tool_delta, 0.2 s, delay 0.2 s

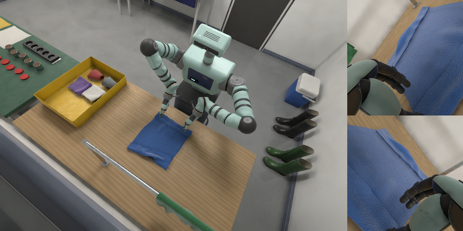R 25 958 605, -7 99 -7, -42 -10 -90, 44, tips 13 11 105, 18 67 105, 3 68 105. L 188 957 501, -3 100 -9, 64 9 76, 43, tips 12 -11 105, 18 -67 105, 3 -67 105. Base. Camera 1832, 8 85 52, 100 -10 0

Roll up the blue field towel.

R503501505496501515501t500500500i500500500m500500500 L507500505505503485501t500500500i500500500m500501500 B500500500
